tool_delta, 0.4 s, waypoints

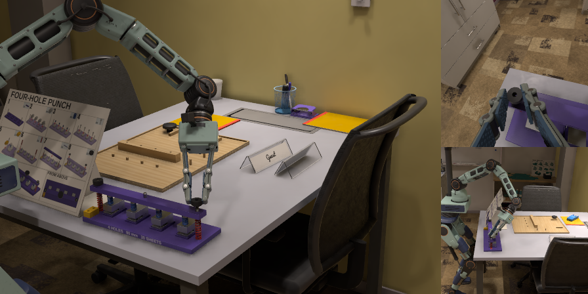R -70 633 1420, -3 71 -71, -100 0 4, 25. Base. Camera 762, -1 34 94, 100 2 0

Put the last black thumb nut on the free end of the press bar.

R494500506500499500492 B500500500
